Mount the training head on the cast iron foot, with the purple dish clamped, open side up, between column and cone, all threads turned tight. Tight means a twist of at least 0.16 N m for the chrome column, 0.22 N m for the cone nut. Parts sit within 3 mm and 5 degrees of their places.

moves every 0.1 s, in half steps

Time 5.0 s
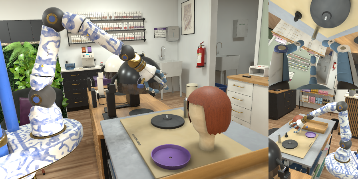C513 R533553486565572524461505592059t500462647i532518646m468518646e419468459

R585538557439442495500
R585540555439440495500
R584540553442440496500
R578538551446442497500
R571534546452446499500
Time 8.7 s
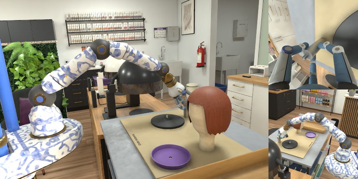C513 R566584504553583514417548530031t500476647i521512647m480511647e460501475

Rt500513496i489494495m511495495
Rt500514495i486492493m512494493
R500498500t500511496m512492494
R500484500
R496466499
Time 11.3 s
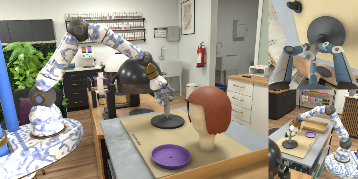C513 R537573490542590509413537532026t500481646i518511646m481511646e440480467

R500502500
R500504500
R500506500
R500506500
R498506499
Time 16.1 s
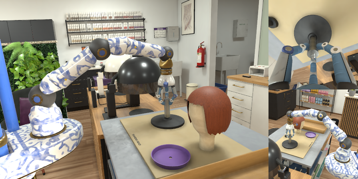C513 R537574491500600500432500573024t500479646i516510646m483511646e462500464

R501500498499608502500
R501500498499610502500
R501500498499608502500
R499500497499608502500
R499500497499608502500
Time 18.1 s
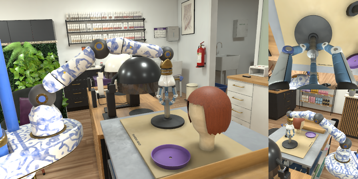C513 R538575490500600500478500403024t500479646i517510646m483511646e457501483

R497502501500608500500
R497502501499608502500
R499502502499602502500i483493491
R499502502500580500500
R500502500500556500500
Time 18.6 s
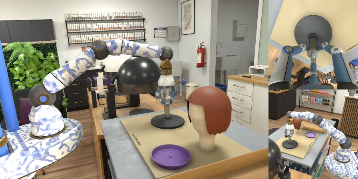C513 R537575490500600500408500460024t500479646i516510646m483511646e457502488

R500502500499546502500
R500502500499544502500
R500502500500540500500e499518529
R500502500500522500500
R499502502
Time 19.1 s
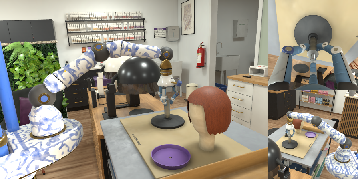C513 R537574490500600500400500496024t500479646i516510646m483511646e456505492

R500502500500500500500
hold
Rt500508497i488495495m510493495
R500502500500496500500t500502499i496498499m503498499
R500502500500492500500t500499500i501500500m499500500
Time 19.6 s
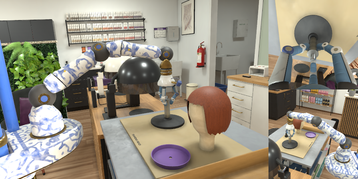C513 R537574490500600500400500496025t500479646i516511646m482511646e456504492

R500502500500480500500t500499500i501501500m499501500
R500502500500462500500t500498500i501501500m499501500
R500502500500430500500t500498500i502501500m498501500e501500496
R500500500500404500500t500497500i503501500m498502500
R500498500500396500500t500499500m498501500
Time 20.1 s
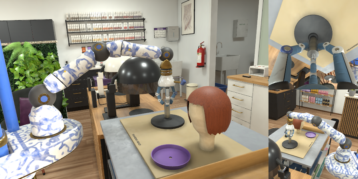C513 R537575491500600500415500448031t500475646i519512646m480512646e456504491

R500498500501396498500i502501500
R500500500501396498500t500499500i502501500m498500500
R500498500501396498500i502501500
R500498500501394498500i502500500m498501500
R500500500500394500500t500499500
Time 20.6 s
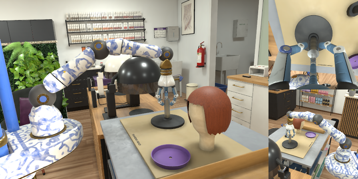C513 R537575491500600500498500400036t500474646i522514646m477513646e457501486

R500500500500394500500
R501500498501396498500
R500498500501396498500
R498498499500396500500
R500500500500396500500
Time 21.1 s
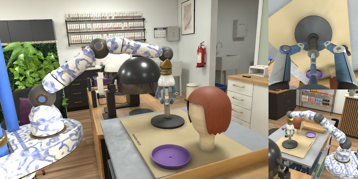C513 R537575491500600500583500445038t500473646i523513646m477514646e457500481

R501500498501396498500
R500498500501394498500
R500498500500396500500
R500500500500396500500
R500500500501394498500
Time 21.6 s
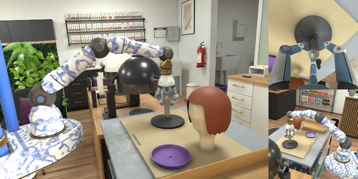C513 R537575491500600500592500540038t500473646i523513646m477514646e458499477

R500498500501394498500
R498500499500396500500
R500500500500396500500
R501500498501394498500
R500500500501394498500
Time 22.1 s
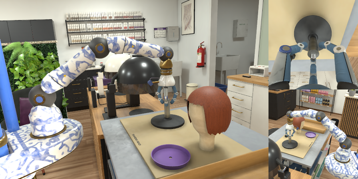C513 R537575490500600500515500599038t500473646i523513646m477514646e459499472

R500498500501396498500
R500500500499396497500
R498500499499394497500
R500498500500394500500
R500498500500396500500
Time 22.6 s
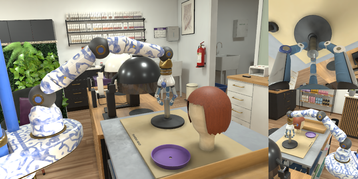C513 R537575491500600500425500566038t500473646i523513646m477514646e461500467

R500500500501394498500
R499500497501400498500
R500500500500422500500
R500500500500444500500
R500500500501454498500
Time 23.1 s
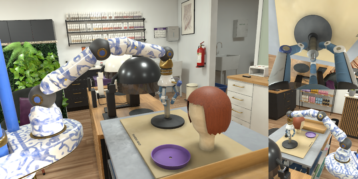C513 R537575491500600500400500491038t500473646i523513646m477514646e462501464

R498500499500456500500e507508477
R500498500500466500500e512516464
R503498499501484498500
hold
R497500501500500500500
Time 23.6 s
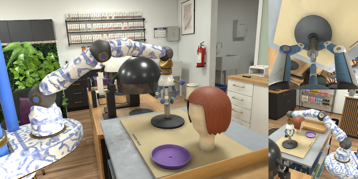C513 R537575491500600500406500467038t500473646i523513646m477514646e463503458

R500500500
Rt500504500i496498500m504498500
hold
Rt500504500i496498500
Rt500504500i496498500m504498500
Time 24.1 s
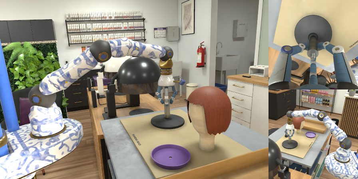C513 R537575491500600500406500467030t500477646i519511646m480512646e463503459

Rt500504500i496498500m503498500
Rt500499500i496498500m504498500
Rt500502499i497498499m503498499
Rt500508496i491494495m509494495
Rt500513495i485491492m514491492
Rt500513494i485491491m515491491
R500498500500524500500m515491492
R500498500499568502500t500512495
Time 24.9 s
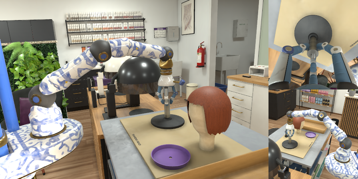C513 R537575491500600500403500474024t500479646i517510646m483511646e463503459

R500498500499598502500
R500500500500608500500m514491492
R500500500500608500500
R500500500499608502500
R500500500499608502500
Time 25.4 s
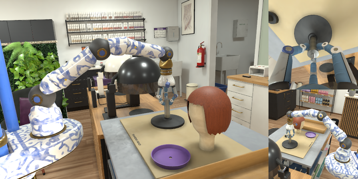C513 R537575491500600500425500566024t500479646i517510646m483511646e462501464

R501500498499608502500
R499500497499608502500
R499500497500606500500
R500500500500606500500m513489492
R500500500501608503500
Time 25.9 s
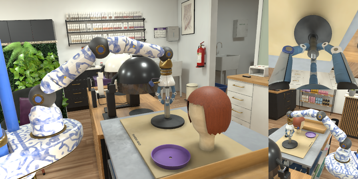C513 R537575491500600500518500598024t500480646i517510646m483511646e460499468

R501500498501608503500
R499500497499606502500
R499500497499606502500
R499500497500608500500
R498500499500608500500
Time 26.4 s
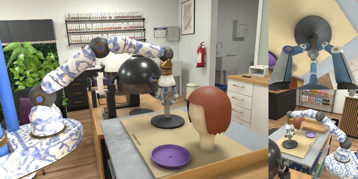C513 R537575491500600500593500536024t500480646i517510646m483511646e459499473

R498500499499610502500e499502510
R498500499499608502500
R498500499499606502500
R498500499499608502500
R498500499500608500500
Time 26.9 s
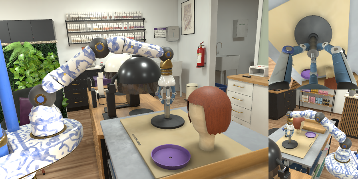C513 R538575491500600500579500438024t500480646i517510646m483511645e458499477

R498500499500608500500
R498500499499606502500
R498502499499606502500
R498502499500606500500
R498502499500608500500
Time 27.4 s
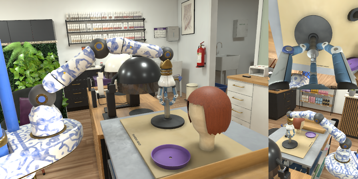C513 R537575490500600500488500401024t500479646i517509646m483511645e457500482

R497502501499608502500i484492491m512489493
R499502502499608502500
R500502500499606502500
R499502502499592502500
R499502502499568502500
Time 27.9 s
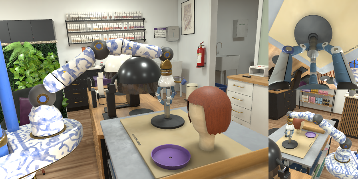C513 R537575490500600500411500455024t500479646i517510646m483510646e457502486

R499502502500550500500
R500502500500546500500
R498504499499544502500e499518529
R500502500499530502500e498524537
Ri486491493
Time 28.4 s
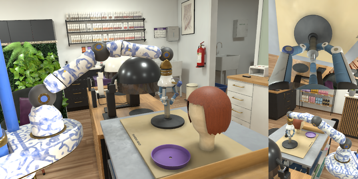C513 R537575490500600500400500495024t500479646i516510645m482510646e456505492

R500502500500502500500
hold
Rt500511495i487492493m512491494
R500502500500498500500t500505498i494496497m505496497
R500502500500496500500t500499500i500501500m499500500
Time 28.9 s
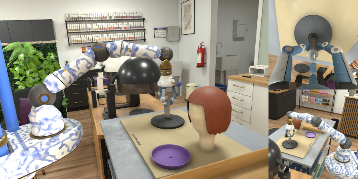C513 R537575490500600500400500496025t500479646i517510646m482510646e456505493

R500502500500484500500t500499500i501501500m499500500
R500502500500470500500t500498500i501501500m499501500
R500502500500444500500t500498500i502500500m499501500
R500500500500414500500t500497500i503501500m498502500
R500498500500398500500
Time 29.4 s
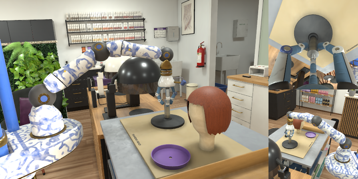C513 R537575490500600500416500446032t500475646i520512646m479512646e456504491

R500498500501394498500t500499500
R500498500501396498500i502501500m498501500
R500498500501396498500t500499500i502501500
R500500500501396498500
R500500500501396498500m499501501
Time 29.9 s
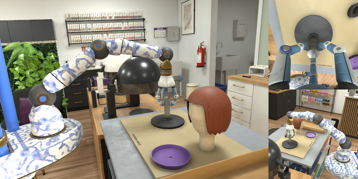C513 R537575490500600500500500400036t500473646i522513646m477513646e457501486

R500498500500396500500i501500501
R501498498500394500500
R500500500501394498500
R500500500501396498500
R500500500500396500500
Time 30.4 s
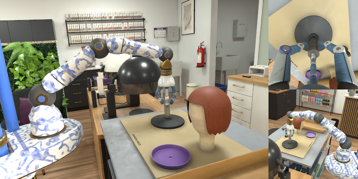C513 R537575490500600500584500446038t500473646i523513647m477514647e457500481

R501498498500394500500
R500498500501394498500
R500500500501394498500
R500500500501396498500
R500500500500394500500
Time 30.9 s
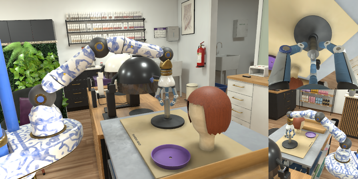C513 R537575491500600500590500543038t500473646i523513647m477514647e458499477

R498498499500396500500
R500500500501396498500
R500500500501396498500
R499498497500396500500
R500498500500394500500
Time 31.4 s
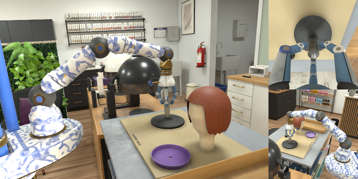C513 R537575490500600500513500599038t500473646i523513647m477514647e460499472

R500500500501396498500
R500500500501396498500
R500498500501396498500
R500500500501394498500
R500500500501396498500
